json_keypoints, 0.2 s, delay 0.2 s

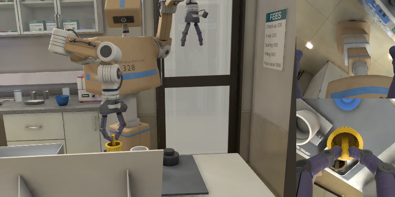R 413 -428 165, 0 0 -100, -10 -99 0, 6, tips 0 -12 145, 0 10 146. L 392 96 494, 2 0 -100, 0 -100 0, 126, tips 0 75 146, 0 -74 147. Base. Camera 1151 -974 496, -70 69 -20, 71 70 -3
{"right": {"points": [413.3, -428.0, 284.7, 414.3, -415.3, 164.6, 411.5, -441.5, 164.7], "thumb": [0.0, -12.4, 144.8], "index": [0.0, 10.5, 145.5]}, "left": {"points": [389.6, 96.0, 613.6, 391.9, 22.7, 493.8, 391.9, 168.8, 493.5], "thumb": [0.0, 74.5, 146.0], "index": [0.0, -74.1, 146.5]}, "base": [0.0, 0.0, 0.000]}

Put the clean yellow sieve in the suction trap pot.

{"right": {"points": [427.9, -347.7, 283.6, 427.9, -337.6, 163.6, 425.8, -357.5, 163.6], "thumb": [0.0, -0.5, 139.6], "index": [0.0, -7.0, 136.9]}, "left": {"points": [389.5, 96.0, 613.7, 391.9, 22.6, 493.9, 391.9, 168.7, 493.5]}, "base": [0.1, 0.0, 0.000]}
